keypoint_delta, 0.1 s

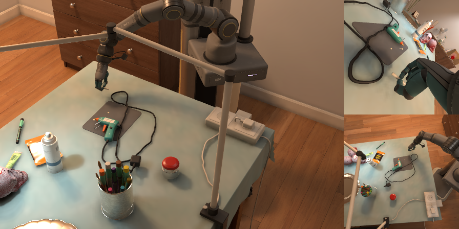R -276 1154 1522, 0 100 3, -37 3 -93, 0, tips 15 31 90, 16 46 92, 6 37 60. Camera 1188, 1 65 76, 100 -2 0

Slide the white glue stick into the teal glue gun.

R512488475494498512503500509t501505498i501495498m500500498
